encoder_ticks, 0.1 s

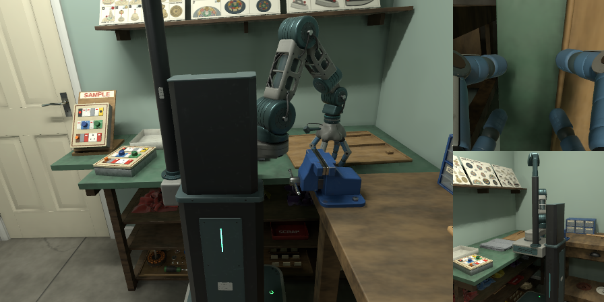R joints 98 -42 14 133 0 33 -18, 192 -400 54, 0 0 -100, 78 -63 0, 74, tips 0 -44 158, 51 0 158, 0 49 158, -50 0 158. Torso joints 579. Base. Camera -894 -99 539, 92 10 -37, 8 -100 -6
3168,1567,2206,3565,2050,2421,1849,74,0,-44,158,51,0,158,0,49,158,-50,0,158,579,0,0,2048

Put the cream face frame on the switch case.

3167,1568,2207,3564,2050,2421,1849,57,0,-38,158,39,0,158,0,36,158,-38,0,158,579,0,0,2048
